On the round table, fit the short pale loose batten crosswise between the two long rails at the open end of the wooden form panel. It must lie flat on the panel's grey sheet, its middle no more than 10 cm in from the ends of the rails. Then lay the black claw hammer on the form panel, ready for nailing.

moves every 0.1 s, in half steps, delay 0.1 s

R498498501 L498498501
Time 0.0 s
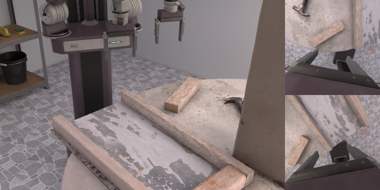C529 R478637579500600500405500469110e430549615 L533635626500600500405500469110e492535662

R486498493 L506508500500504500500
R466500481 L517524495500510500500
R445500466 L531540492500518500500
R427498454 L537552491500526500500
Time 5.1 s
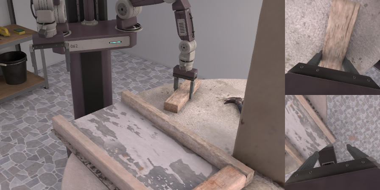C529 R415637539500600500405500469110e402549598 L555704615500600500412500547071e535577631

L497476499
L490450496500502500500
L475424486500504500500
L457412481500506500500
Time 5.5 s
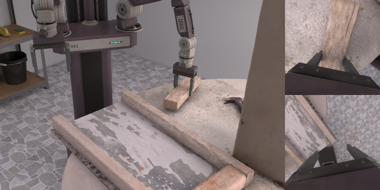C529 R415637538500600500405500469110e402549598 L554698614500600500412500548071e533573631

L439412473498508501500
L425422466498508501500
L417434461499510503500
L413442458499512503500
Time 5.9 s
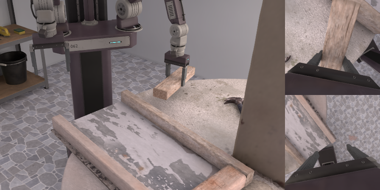C529 R415637539500600500405500469110e402549598 L541681608500600499415501552071e521559632

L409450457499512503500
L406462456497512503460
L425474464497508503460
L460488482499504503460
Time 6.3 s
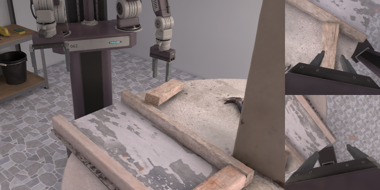C529 R414637539500600500405500469110e402549598 L523672599499600498419501559057e507551631

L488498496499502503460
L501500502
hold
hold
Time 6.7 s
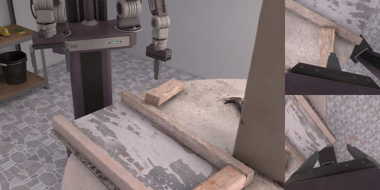C529 R415637538500600500405500469110e402549598 L520671598498600498420500560000e504550630

hold
R485498500 L519504514503496501540
R471498497 L539510527504492505540
R462498496 L554518536507486508540
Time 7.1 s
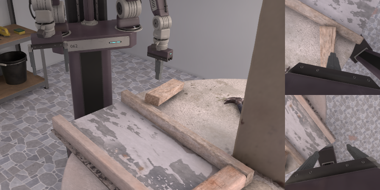C529 R412637538500600500405500469110e402549598 L522672599498600499419499559000e505550631

R462498496 L557526539508480510540
R464498497 L543534532507484508540
R471500497 L524534521506490504540
R480500499 L508520510503496501530
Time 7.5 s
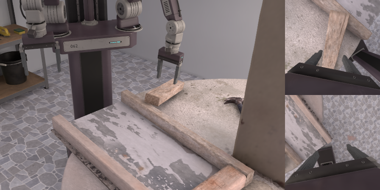C529 R405637537500600500405500469110e399549597 L532678606491599503414490549091e516556631

L502506504
hold
hold
R501498502
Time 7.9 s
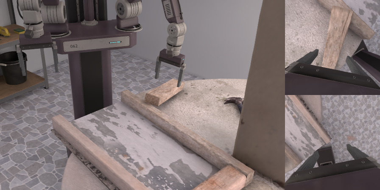C529 R403637537500600500405500469110e398549597 L533680607490599504413490548110e518558630

hold
hold
R501498502
hold
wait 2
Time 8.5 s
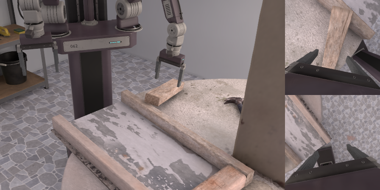C529 R404637537500600500405500469110e398549597 L533680607491599504413490548110e518558630

L496516500499498498500
L494536500499498498487
L491552499498500496500
L491558499497500497500
L494552500
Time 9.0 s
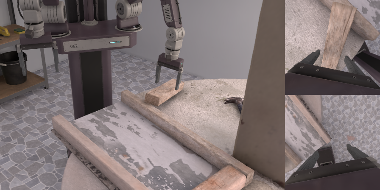C529 R404637537500600500405500469110e398549597 L532686606492600503413491548097e519562627

L496538502
L498518501
L498504501
hold
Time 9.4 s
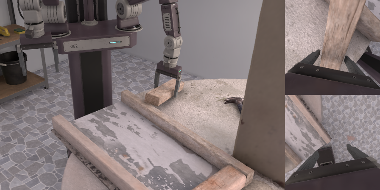C529 R404637537500600500405500469110e398549597 L531695606492600503412492547097e521568623

L498498501499500498460
L499498503500500500460
L499498503500500500460
L499500503500500500460
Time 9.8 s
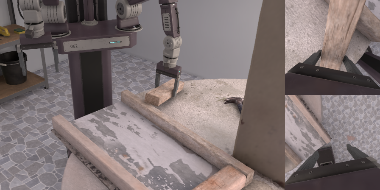C529 R404637537500600500405500469110e398549597 L531695606493600502412493548071e521568623

L499500503500500500490
L499500503500500500490
L499500503500500500490
hold
hold
